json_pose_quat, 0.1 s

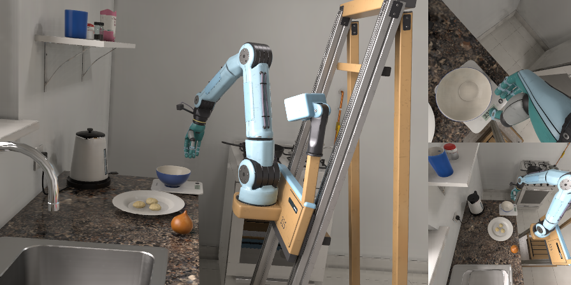R 480 -400 154, 1 55 -84, 28 -81 -52, 29, tips 15 25 124, 21 69 125, 4 69 125, -12 69 122, -27 71 109. Camera 487 1487 600, -6 -98 -20, -99 4 9
{"arm": {"position": [0.480, -0.400, 0.154], "rotation": [0.282, -0.949, -0.133, -0.044], "gripper": 0.029, "thumb": [0.015, 0.025, 0.124], "index": [0.021, 0.069, 0.125], "middle": [0.004, 0.069, 0.125], "ring": [-0.012, 0.069, 0.122], "little": [-0.027, 0.071, 0.109]}}

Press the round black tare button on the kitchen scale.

{"arm": {"position": [0.424, -0.370, 0.157], "rotation": [0.276, -0.948, -0.154, 0.026], "thumb": [0.015, 0.025, 0.125], "index": [0.020, 0.069, 0.125]}}
